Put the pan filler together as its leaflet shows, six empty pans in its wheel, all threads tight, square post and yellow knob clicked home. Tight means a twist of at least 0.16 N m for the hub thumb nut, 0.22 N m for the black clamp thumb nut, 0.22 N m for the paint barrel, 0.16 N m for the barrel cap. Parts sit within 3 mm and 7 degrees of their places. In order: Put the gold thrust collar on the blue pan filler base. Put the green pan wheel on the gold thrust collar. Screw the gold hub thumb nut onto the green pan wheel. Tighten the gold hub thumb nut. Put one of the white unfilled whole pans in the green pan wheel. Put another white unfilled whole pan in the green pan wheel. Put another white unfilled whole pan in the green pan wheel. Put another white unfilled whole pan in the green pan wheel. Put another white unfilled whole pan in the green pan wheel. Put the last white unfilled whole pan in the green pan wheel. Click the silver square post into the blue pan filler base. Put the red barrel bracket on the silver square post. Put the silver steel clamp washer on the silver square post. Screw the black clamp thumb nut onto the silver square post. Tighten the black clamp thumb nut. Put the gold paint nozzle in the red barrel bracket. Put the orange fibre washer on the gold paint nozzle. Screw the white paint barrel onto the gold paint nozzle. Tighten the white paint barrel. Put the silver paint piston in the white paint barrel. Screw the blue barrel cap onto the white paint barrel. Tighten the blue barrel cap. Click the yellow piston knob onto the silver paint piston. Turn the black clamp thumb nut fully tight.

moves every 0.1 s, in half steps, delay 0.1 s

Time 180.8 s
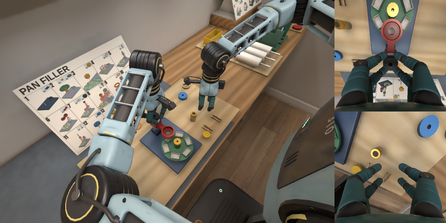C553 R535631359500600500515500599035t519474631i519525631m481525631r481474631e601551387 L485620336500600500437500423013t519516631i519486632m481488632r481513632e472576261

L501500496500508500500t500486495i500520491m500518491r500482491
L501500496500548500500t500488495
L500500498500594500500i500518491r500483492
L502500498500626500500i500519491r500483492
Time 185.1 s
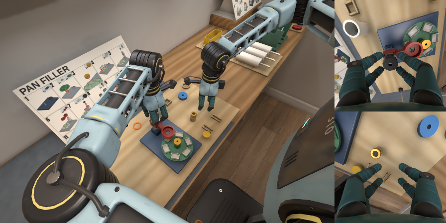C553 R535631359500600500515500599035t519474631i519525631m481525631r481474631e601551388 L485620336500600500562500422031t518524631i519476631m481476631r481522631e469562261

L500500498502360502500i500501500m500501500
L502500498502360502500
L503498496500360500500
L503498496500360500500
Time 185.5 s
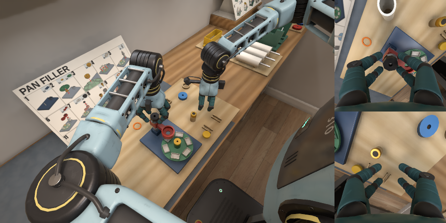C553 R535631359500600500515500599035t519474631i519525631m481525631r481474631e601551387 L485620336500600500600500495030t519523631i519477631m481476631r481523631e469563261

L501500496500360500500e504518501
L500500498502362502500
L500500498502362502500
L502498498500362502500
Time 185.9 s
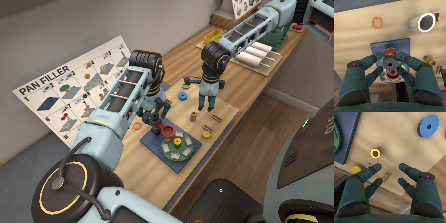C553 R535631359500600500515500599035t519474631i519525631m481525631r481474631e601551387 L485621335500600500570500572030t519523631i519477631m481476631r481522631e469566261

L502500498500360500500
L502498498500360500500
L500500498502360500500
L500500498500360500500
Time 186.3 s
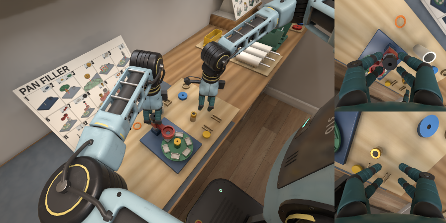C553 R535631359500600500515500599035t519474631i519525631m481525631r481474631e601551388 L485620336500600500493500600030t519523631i519477631m481476631r481523631e470568261

L500498498500360500500
L500498498500360500500
L500500498500362502500
L500500498500362502500
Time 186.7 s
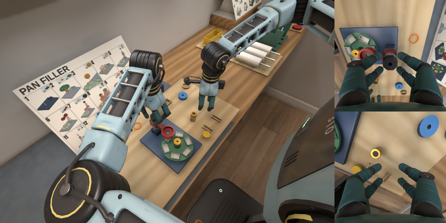C553 R535631359500600500515500599035t519474631i519525631m481525631r481474631e601551388 L485620336500600500420500561030t519523631i519477631m481476631r481523631e470570261

L500500498500362500500
L500498498500360500500
L501498496500360500500
L502500498500368500500t500496500i500505500m500504500r500496500
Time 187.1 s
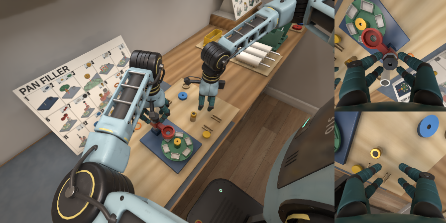C553 R535631359500600500515500599035t519474631i519525631m481525631r481474631e601551388 L485621336500600500400500492030t519523631i519477631m481477631r481523631e471573261

L502502498500408500500
L500500498500452500500t500496500i500505500m500504500r500496500
Lt500496500i500505500m500504500r500496500
L501500496t500496500i500505500m500504500r500496500
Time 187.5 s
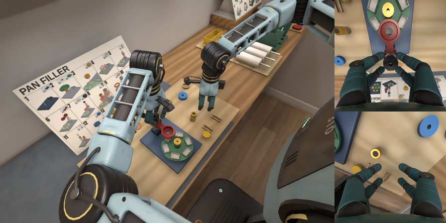C553 R535631359500600500515500599035t519474631i519525631m481525631r481474631e601551388 L485621336500600500430500428022t519519631i519481631m481480631r481519631e472575261

Lt500496500i500505500m500504500r500496500
Lt500496500i500505500m500504500r500496500
Lt500496500i500505500m500504500r500496500
Lt500496500i500501500m500504500r500496500
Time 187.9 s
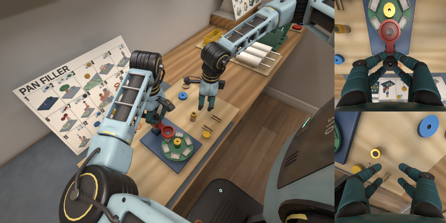C553 R535631359500600500515500599035t519474631i519525631m481525631r481474631e601551388 L485621335500600500432500427012t519514631i519486631m481485631r481515631e472575261

Lt500501500m500504500r500501500
L500500498502508500500t500497499i500507497m500505498r500494498
L500500500500548500500t500490496i500517493m500514494r500485494
L500502498500592500500t500487495i500520491m500517492r500481491
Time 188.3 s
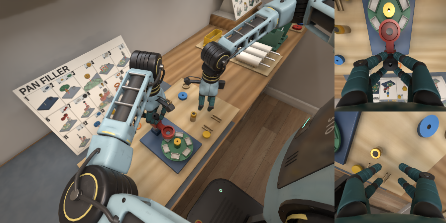C553 R535631359500600500515500599035t519474631i519525631m481525631r481474631e601551387 L485621336500600500429500429009t519513631i519488631m481488631r481514631e472575261

L500502498500624500500t500489495m500515493
L500500498500636500500t500488495i500520490m500517492r500480491
L500500498500640500500t500487494i500523488m500519490r500479489
L500500498500640500500t499486493i500525486m500521488r500476487
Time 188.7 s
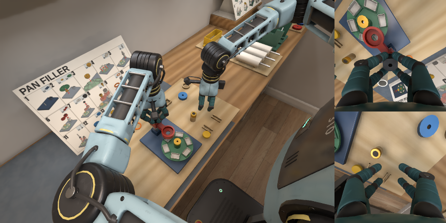C553 R535631359500600500515500599035t519474631i519525631m481525631r481474631e601551388 L485621335500600500400500494006t519511630i519489631m481489630r481512630e471573261

L500500498500640500500
L500500498500640500500m500521489
L502500498500640500500i500524487
L502500498500640500500
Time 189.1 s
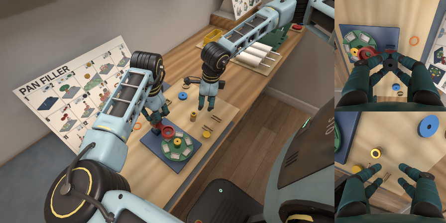C553 R535631359500600500515500599035t519474631i519525631m481525631r481474631e601551387 L485621335500600500429500571005t519510630i519489631m481490630r481511630e470570261

L502500498500638500500
L500500498500640498500
L500500498500640498500
L500500498500640500500
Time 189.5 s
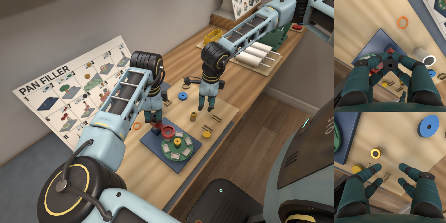C553 R535631359500600500515500599035t519474631i519525631m481525631r481474631e601551387 L485621335500600500506500600005t519510630i519489631m481490630r481511630e470567261

L502500498500640500500
L502500498500640500500
L500500498500640498500
L500500498500640498500
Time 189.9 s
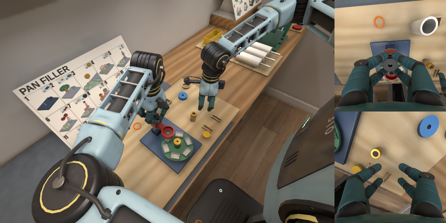C553 R535631359500600500515500599035t519474631i519525631m481525631r481474631e601551387 L485621335500600500579500562005t519510630i519489631m481490630r481511630e469565261

L500500498500640500500
L500500498500640500500
L500500498500640500500
L500500498498640500500
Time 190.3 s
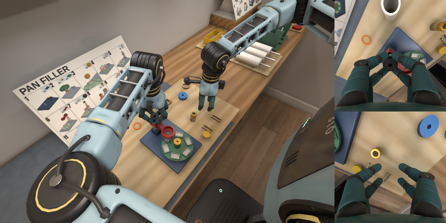C553 R535631359500600500515500599035t519474631i519525631m481525631r481474631e601551388 L485621335500600500598500482005t519510630i519489631m481490630r481511630e469563261

L500500498498638500500
L500500498498638500500
L500500498500640498500
L500500498500632498500
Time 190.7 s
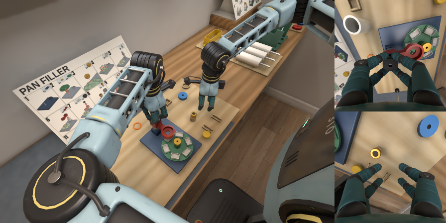C553 R535631359500600500515500599035t519474631i519525631m481525631r481474631e601551387 L485621336500600500552500415005t519510630i519489631m481490630r481511630e469562261

L500500498500594500500
hold
hold
Lt499492497i501518492m501513494r501484493
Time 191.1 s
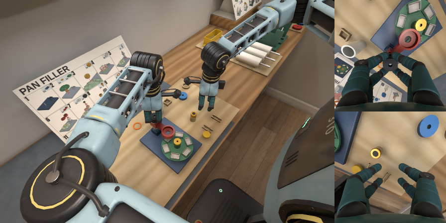C553 R535631359500600500515500599035t519474631i519525631m481525631r481474631e601551387 L485621336500600500503500400005t519510630i519489631m481490630r481511630e469561261

Li501518492m501513494
L500500498500500500500t499493497i500514494m500510495r500487494
L500498498t500497499i500505498m500504499r500495498
Lt500501500i500499500m500499500r500501500
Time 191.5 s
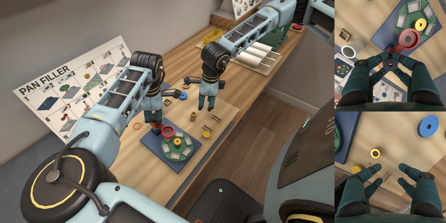C553 R535631359500600500515500599035t519474631i519525631m481525631r481474631e601551387 L485621336500600500503500400006t519511630i519489631m481489630r481512630e469561261

Lt500502500i500497500m500497500r500503500
L500498498500492500500t500504500i500495500m500496500r500504500
L500498498500452500500t500510500i500489500m500489500r500510500
L500496498500408500500t500512500i500489500m500489500r500510500
L501496496500376500500t500507500i500494500m500493500r500506500
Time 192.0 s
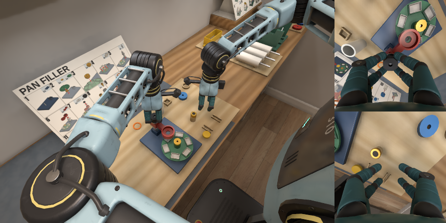C553 R535631359500600500515500599035t519474631i519525631m481525631r481474631e601551387 L485621336500600500511500401018t519517630i519483631m481483630r481517631e469561261

L501498496500362500500
L501498496502358502500
L500500498502358502500t500499501m500500501
L502500498502360502500
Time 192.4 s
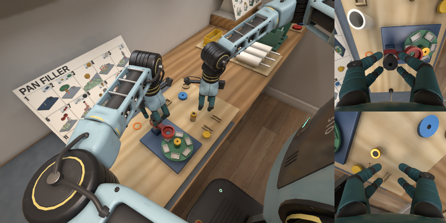C553 R535631359500600500515500599035t519474631i519525631m481525631r481474631e601551388 L485621335500600500578500437031t519524630i519477631m481477630r481523631e469562261

L502500498500360500500
L502498498500358500500
L500498498500358500500
L501498496502358500500
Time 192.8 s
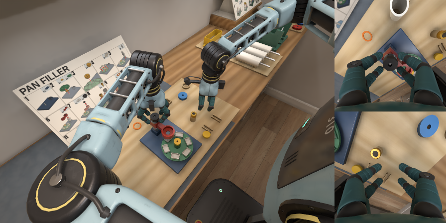C553 R535631359500600500515500599035t519474631i519525631m481525631r481474631e601551388 L485621336500600500598500518030t519523631i519477631m481477631r481523631e469564261

L501500496502360502500
L502500498502360502500
L502500498500358500500e505520503
L502498498500358500500
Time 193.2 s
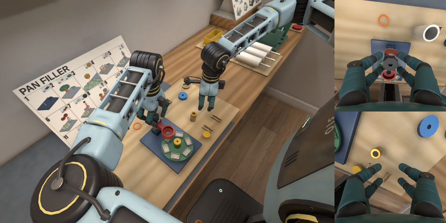C553 R535631359500600500515500599035t519474631i519525631m481525631r481474631e601551388 L485621335500600500551500586030t519523631i519477631m481477631r481523631e469565261

L500498498500358500500
L500498498500360500500
L500500498500360500500
L500500498500358500500
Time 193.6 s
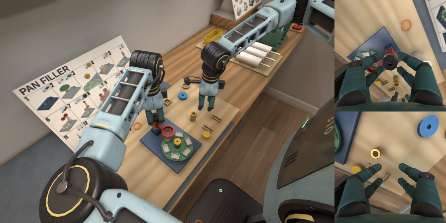C553 R535631359500600500515500599035t519474631i519525631m481525631r481474631e601551387 L485621336500600500468500595030t519523631i519477631m481477631r481523631e470568261

L502500498500358502500
L502500498500358502500
L500498498500366500500t500494500i500505500m500506500r500496500
L500500498500406500500
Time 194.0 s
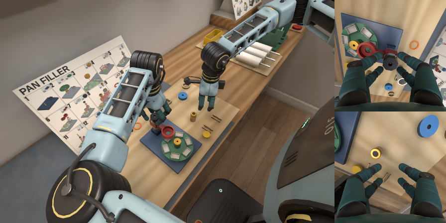C553 R535631359500600500515500599035t519474631i519525631m481525631r481474631e601551387 L485621336500600500407500538030t519523631i519477631m481477631r481523631e471571261

L500502498500452500500t500494500i500505500m500506500r500496500
Lt500494500i500505500m500506500r500496500
Lt500494500i500505500m500506500r500496500
Lt500494499i500505500m500506499r500496500
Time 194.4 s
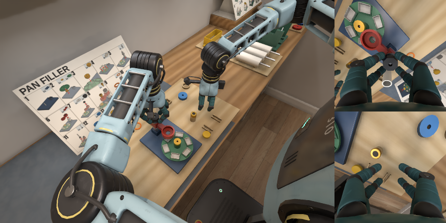C553 R535631359500600500515500599035t519474631i519525631m481525631r481474631e601551388 L485621336500600500400500498019t519516631i519482631m481483631r481519631e471572261

Lt499499499i500505500m500506500r500496500
Li500502500m500503500r500496500
Li500499500m500500499r500496501
Lm500500499r500498500
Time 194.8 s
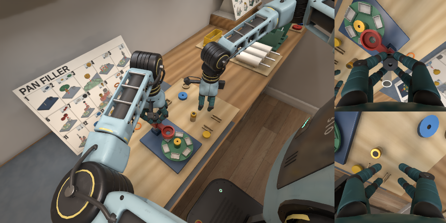C553 R535631359500600500515500599035t519474631i519525631m481525631r481474631e601551388 L485621336500600500400500497012t518514631i519486631m481488632r481514631e471572261

L500498498500508500500t500493498i500511496m500511496r500492497
L500500498500544500500t500487495i500521491m500521491r500483492
L500500498500584500500t500483492i500526487m500527486r500476487
L500500498500614500500
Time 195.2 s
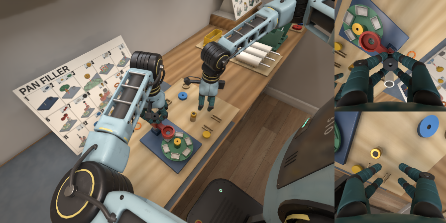C553 R535631359500600500515500599035t519474631i519525631m481525631r481474631e601551388 L485621336500600500401500512007t519512631i519488631m481491630r481512631e471572261

L500500498500626500500m500523487
L500500498500630500500
L498498498500630500500i500525486m500520488r500481489
L498498498500630498500
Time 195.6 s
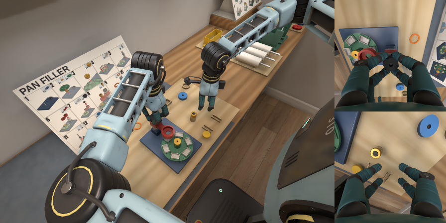C553 R535631359500600500515500599035t519474631i519525631m481525631r481474631e601551387 L486622335500600499436500576006t520511630i519488631m481493630r481508629e470570261

L498498500500630498500
L498498500502630498500
L498498500502630500500
L500498500502630500500
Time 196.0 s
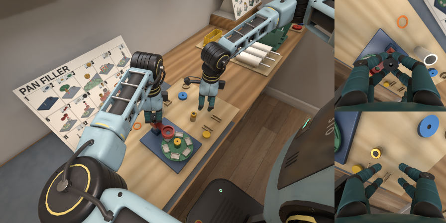C553 R535631359500600500515500599035t519474631i519525631m481525631r481474631e601551387 L486622335500600499509501600006t520511630i519488631m481493630r481508629e470567261

L500498500500630500500m500519489r500483490
L500498502500630498500
L502498502500630498500
L502498500500630498500
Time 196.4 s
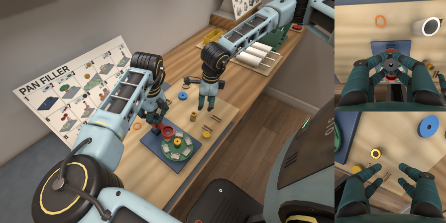C553 R535631359500600500515500599035t519474631i519525631m481525631r481474631e601551387 L485622335500600500577501564006t520511630i519488631m481494630r481508629e469565261

L502498500500624498500
L502498500500588498500
L504498501
L504498501500514500500i501525486m501518490r501481490
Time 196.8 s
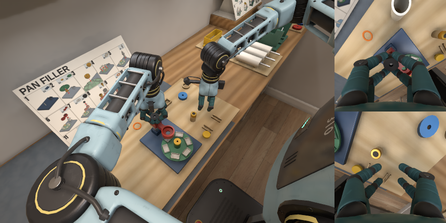C553 R535631359500600500515500599035t519474631i519525631m481525631r481474631e601551388 L485622335500600500600500505006t520510630i519488631m481494629r481509629e469564260

hold
hold
L504498501500526500500i500524487m500520488r500481489
L504498501500546500500
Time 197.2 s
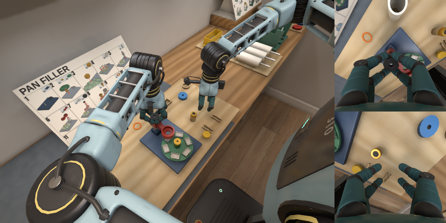C553 R535631359500600500515500599035t519474631i519525631m481525631r481474631e601551388 L485622335500600500600500501005t520510630i519488631m481495629r481509629e469564260

L504498499500544500500
hold
hold
hold
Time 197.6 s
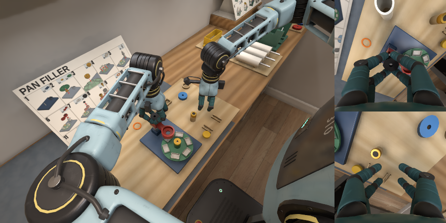C553 R535631359500600500515500599035t519474631i519525631m481525631r481474631e601551388 L485622335500600500598500480002t521507629i519489630m481497629r481508629e469564260

hold
L504496501500526500500
L504496501498548500500
L504496499500544500500t497489495i500524487m500518489r500480490
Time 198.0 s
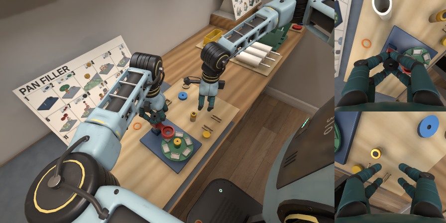C553 R535631359500600500515500599035t519474631i519525631m481525631r481474631e601551388 L485622335500600500596500472001t521507629i519489630m481497628r481508629e469563260

hold
L504496499500508500500
hold
hold
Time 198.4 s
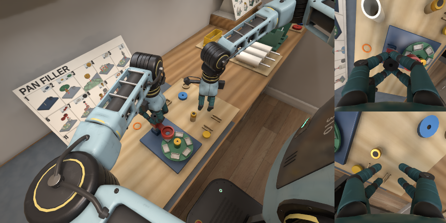C553 R535631359500600500515500599035t519474631i519525631m481525631r481474631e601551387 L485622335500600500591500458000t521506629i519489630m481498628r481508629e469563261

L502496498500526500500
L502496498500548500500
L502496498500546498500t497489494i500525487m500518489
hold
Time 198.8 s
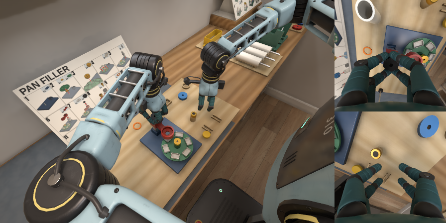C553 R535631359500600500515500599035t519474631i519525631m481525631r481474631e601551388 L485622335500600500583500444000t521505628i519489630m481499628r481509629e469563261

hold
hold
hold
L504496499500526500500
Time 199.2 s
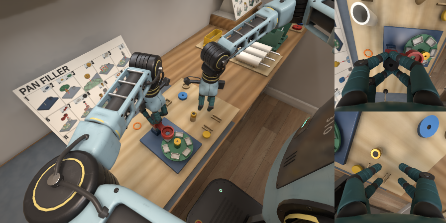C553 R535631359500600500515500599035t519474631i519525631m481525631r481474631e601551388 L485622335500600500579500439000t522505628i519490630m481500628r481509629e469563261

L504496499500548500500
L504496499500546500500
hold
hold
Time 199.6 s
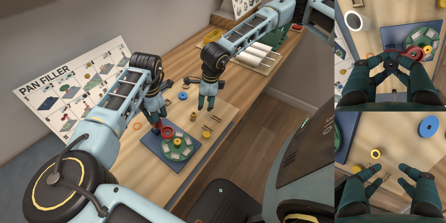C553 R535631359500600500515500599035t519474631i519525631m481525631r481474631e601551387 L485622335500600500565500424000t522504628i519489630m481500628r481509629e469562261

hold
hold
L504496499500522500500
L504496499500540500500
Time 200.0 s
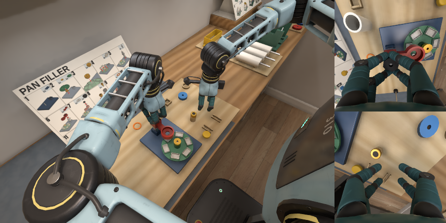C553 R535631359500600500515500599035t519474631i519525631m481525631r481474631e601551388 L485622336500600500563500422000t522504628i519489630m481500628r481509629e469562261

L505496497500538500500
hold
hold
hold
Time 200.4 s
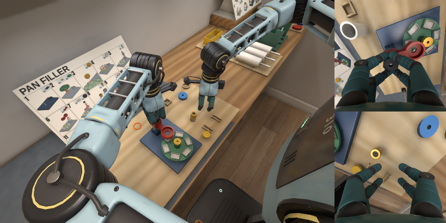C553 R535631359500600500515500599035t519474631i519525631m481525631r481474631e601551388 L485622336500600500549500413000t522503628i519489630m481501628r481509630e469562261

hold
L503498496500484500500
L501500496500470500500
L501500496500472500500
L501500496500484500500
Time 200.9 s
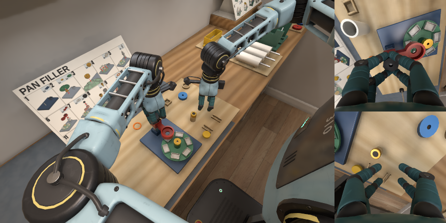C553 R535631359500600500515500599035t519474631i519525631m481525631r481474631e601551388 L485622336500600500555500417000t522504628i519490630m481500628r481509629e469562261

hold
Lt497495498i500517492m500510494r500486493
L500500498
hold
L500504498
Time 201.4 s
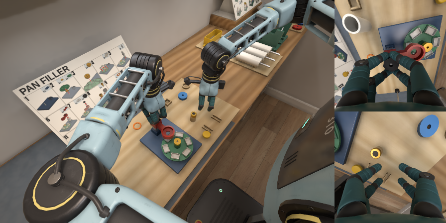C553 R535631359500600500515500599035t519474631i519525631m481525631r481474631e601551387 L485622335500600500561500421000t522505629i519490630m481499628r481509629e469562261

L500508498500502500500
Lt497493496i500520490m500512492r500483491
L503508496t497491495i500522488m500515490r500481490
Lt497490495i500524487m500517489r500479489
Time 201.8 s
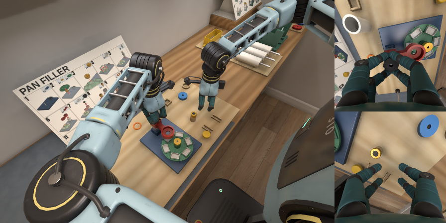C553 R535631359500600500515500599035t519474631i519525631m481525631r481474631e601551387 L485622336500600500560500420000t522505628i519490630m481499628r481508629e469562261

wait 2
L501502496
L501496496
hold
L503496496
Lt497495498i500517492m500510495r500486494
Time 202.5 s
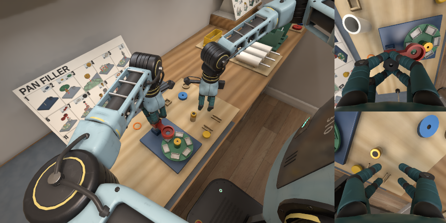C553 R535631359500600500515500599035t519474631i519525631m481525631r481474631e601551387 L485622336500600500560500420000t522505628i519490630m481499628r481508629e469562261

hold
Lt497493497i500520490m500512493r500484492
Lt497491495i500523488m500515490r500481490
Lt497490494i500525486m500517488r500479488
Lm500517489
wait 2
L501498496
L501500496t497491495i500524487m500516489r500480489
Lt498498498i500515492m500506495r500489494
Lt498512502i500496499m500487501r500507500
Lt498521503i500483501m500474503r500519502
L503498496t498523503i500481501m500471503r500521502
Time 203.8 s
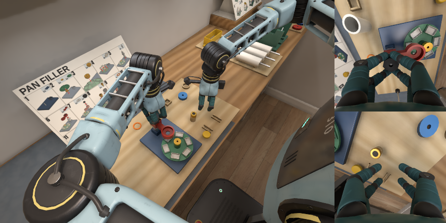C553 R535631359500600500515500599035t519474631i519525631m481525631r481474631e601551388 L485622335500600500560500420004t522508628i519488630m481496628r481511629e469562261

L500496498t498521502i500481501m500470503r500517502
R498498498 L500492500t498508501m500480501r500508501
R487492483 L496472497500494500500t499501500i500497500m500495500r500502500
R474486468 L490454488500484500500i500501500m500503500
